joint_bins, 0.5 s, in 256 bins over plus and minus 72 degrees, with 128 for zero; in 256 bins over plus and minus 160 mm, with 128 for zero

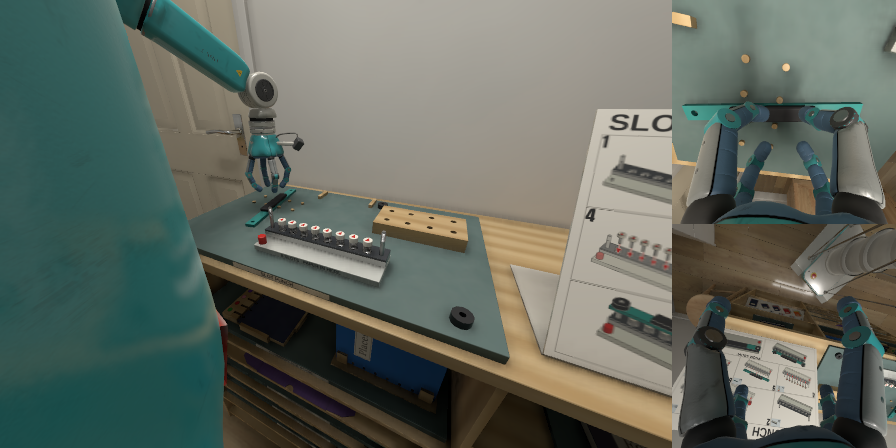R joints 127 60 -104 112 -54 75 155, 383 -167 318, 0 0 -100, 0 100 0, 126, tips 0 -73 123, 72 0 123, 0 72 123, -72 0 123. L joints 48 105 -80 91 -71 58 -101, 315 640 83, 0 -1 -100, -6 -100 1, 45, tips 0 29 123, 29 0 123, 0 -29 123, -29 0 123. Torso joints 488. Base. Head 55 28. Camera 128 75 270, 51 72 -47, 82 -57 0

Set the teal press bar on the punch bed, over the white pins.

128 128 128 128 128 128 128 255 128 128 128 128 128 128 128 128 128 128 128 128 125 124 127 124 128 124 126 90 128 128 128 128 128 128 128 128 128 128 128 128 128 128 128 128 128 128
